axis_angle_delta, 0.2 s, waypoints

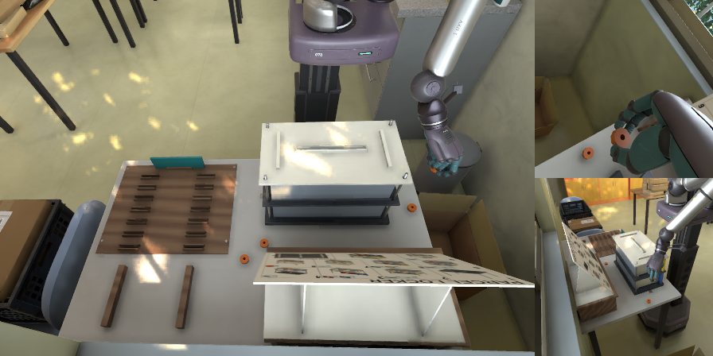R 354 300 200, 1 -1 -100, 82 57 0, 20, tips 15 30 124, 24 64 125, 7 65 125, -10 43 56, -22 42 51. Base. Camera 890 -114 917, -57 -7 -82, -3 100 -6

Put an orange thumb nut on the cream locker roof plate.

position: 1.8 -3.3 5.2; rotation: 0.02 0.02 1.00 26.0; gripper: 0.5; thumb: 0.1 1.7 -0.5; index: -0.1 -0.6 -0.2; middle: 0.0 -1.0 -0.4; ring: 0.0 0.0 0.0; little: 0.0 0.0 0.0
base: 0.0 0.0 0.0
